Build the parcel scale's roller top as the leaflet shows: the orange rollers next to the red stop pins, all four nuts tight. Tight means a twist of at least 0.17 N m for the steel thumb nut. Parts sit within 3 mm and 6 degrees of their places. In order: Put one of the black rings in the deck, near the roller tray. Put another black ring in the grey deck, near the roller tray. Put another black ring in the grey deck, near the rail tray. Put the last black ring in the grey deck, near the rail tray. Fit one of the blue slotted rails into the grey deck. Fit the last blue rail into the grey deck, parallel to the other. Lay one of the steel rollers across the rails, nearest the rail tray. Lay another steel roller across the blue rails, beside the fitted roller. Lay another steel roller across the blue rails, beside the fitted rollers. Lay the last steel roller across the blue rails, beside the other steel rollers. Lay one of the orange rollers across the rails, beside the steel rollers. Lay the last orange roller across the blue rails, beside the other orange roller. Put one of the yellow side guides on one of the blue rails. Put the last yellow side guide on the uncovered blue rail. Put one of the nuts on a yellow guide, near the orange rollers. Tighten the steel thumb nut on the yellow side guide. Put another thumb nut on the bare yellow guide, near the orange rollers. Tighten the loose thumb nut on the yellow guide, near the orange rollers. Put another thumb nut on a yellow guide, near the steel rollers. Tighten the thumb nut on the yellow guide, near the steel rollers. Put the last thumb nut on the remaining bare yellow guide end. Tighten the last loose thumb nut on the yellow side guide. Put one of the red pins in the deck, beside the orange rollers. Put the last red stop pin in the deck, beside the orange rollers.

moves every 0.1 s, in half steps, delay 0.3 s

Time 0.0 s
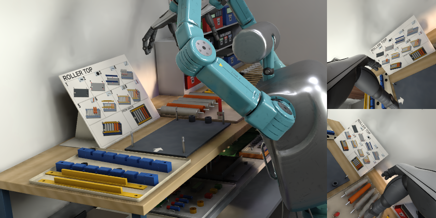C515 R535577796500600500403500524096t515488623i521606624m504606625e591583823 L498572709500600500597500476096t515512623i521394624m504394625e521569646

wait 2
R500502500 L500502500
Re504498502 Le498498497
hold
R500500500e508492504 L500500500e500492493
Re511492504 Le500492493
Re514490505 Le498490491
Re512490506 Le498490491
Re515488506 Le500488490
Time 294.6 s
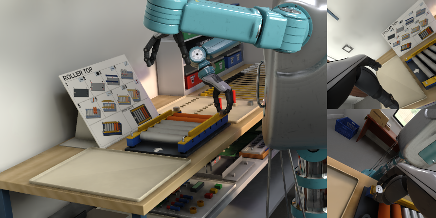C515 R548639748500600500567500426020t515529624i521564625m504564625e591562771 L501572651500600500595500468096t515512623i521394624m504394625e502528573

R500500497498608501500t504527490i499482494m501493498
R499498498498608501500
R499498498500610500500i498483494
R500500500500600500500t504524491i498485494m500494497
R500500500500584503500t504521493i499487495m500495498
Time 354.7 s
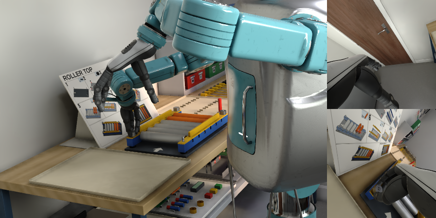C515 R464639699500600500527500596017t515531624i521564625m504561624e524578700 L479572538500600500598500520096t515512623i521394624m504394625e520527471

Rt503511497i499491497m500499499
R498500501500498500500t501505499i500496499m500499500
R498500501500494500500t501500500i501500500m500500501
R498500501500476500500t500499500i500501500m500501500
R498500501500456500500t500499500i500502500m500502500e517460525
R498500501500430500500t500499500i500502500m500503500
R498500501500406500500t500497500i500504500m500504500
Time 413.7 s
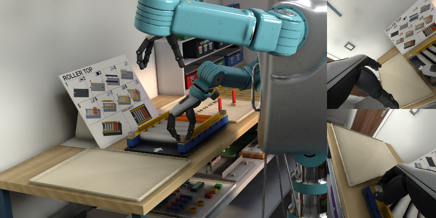C515 R508638675500600499400500507017t516531624i521563625m504561625e580605730 L497572642500600500595500468096t515512623i521394624m504394625e498527564

R497498500502578499500e479514403
R497498500502570499500e506522372
R500498500502548499500t502518495m501497499e516518392
Rt503519494
R500498500503504498500
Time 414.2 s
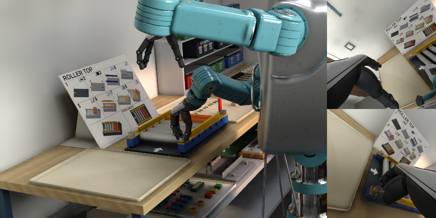C515 R508638675499600499444500583017t515529624i521562625m503561624e577615697 L497572642500600500595500468096t515512623i521394624m504394625e498527564

Rt503517495i500491497
hold
R500500500500498500500t502510497i499494498m500498499
R500500500500494500500t500502500i499499500m500499500
R500500500499484498500t500499500i500501500m500501500e500500520
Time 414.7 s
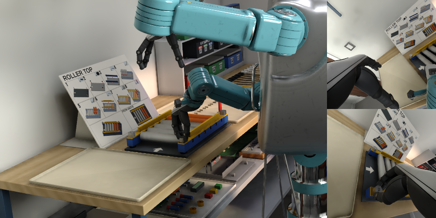C515 R508638675500600500452500588017t515530624i522562625m504561625e578616691 L497572642500600500595500468096t515512623i521394624m504394625e497527564

R500500500500468497500t500499500i500502500m500502500
R500500500502444499500t500499500i500502500m500503500e511498567
R500502500500416500500t500498500i500503500m500503500
R501502502499398498500t499496499i500504500m500504500
R503502500499390498500e525478612
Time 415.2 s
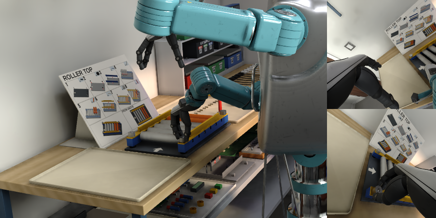C515 R508638675500600500438500578021t515527625i521564625m504563625e579616695 L496572642500600500595500468096t515512623i521394624m504394625e497527564

R502500499499390498500t500499500m500503500
R502500499499388498500
R502498499497388500500
R502500499497390500500t500501500
R500500500497390500500
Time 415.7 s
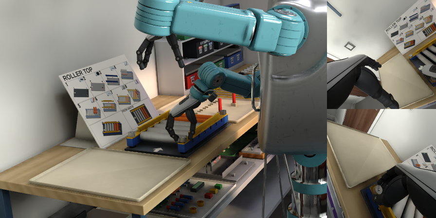C515 R508639675500600501400500497030t515524624i521569625m504568625e584612721 L497572642500600500595500468096t515512623i521394624m504394625e498527564

R498500501497390500500
R498498501497390500500
R498498501499390498500
R499498498499388498500
R499498498499388498500
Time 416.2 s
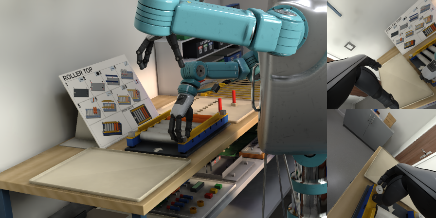C515 R508639675500600501448501414029t515525624i521569625m504568625e577597738 L497572642500600500595500468096t515512623i521394624m504394625e498527564

R500500497499388498500
R502500499499390498500
R500498500500390500500
R499498498502390499500e432450424
R500500497503388500500e434440427
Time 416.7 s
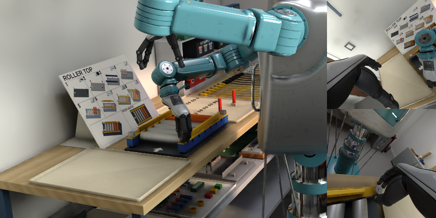C515 R508639675500600500545500411029t515525624i521569625m504568625e558588729 L497572642500600500595500468096t515512623i521394624m504394625e497527564

R500498500503388500500e446438433
R500498503502406499500
R498498501502448499500
hold
hold
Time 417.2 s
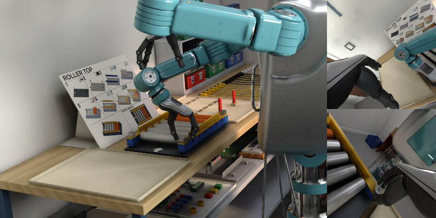C515 R508638675500600500599500489029t515525624i521569625m504568625e541575711 L496572642500600500595500468096t515512623i521394624m504394625e498527564

hold
R502500499500502500500t500502500i500498500m500499501
R502500499500506500500t500505500i500495500m500496500
R500502500500510500500t500505500i500495500m500495500
R498500501500514500500t500505500i500495500m500495500
R500500500500530500500t500504499i500497499m500499500e505498519
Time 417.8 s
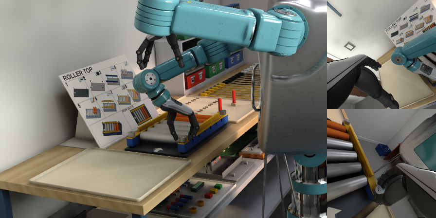C515 R508638675500600500600500502027t515526624i521568625m504568625e540574707 L497572642500600500595500468096t515512623i521394624m504394625e498527564

R500500500500550500500t502515495i499490496m500497498
R500500500500576500500t503525491i499484494m500494497
R500500500498596501500t504523492i499485495
R503500500498606501500t504519494i499487496m500497499
R502500499500608500500t505522492i499485494m500497498e559520588
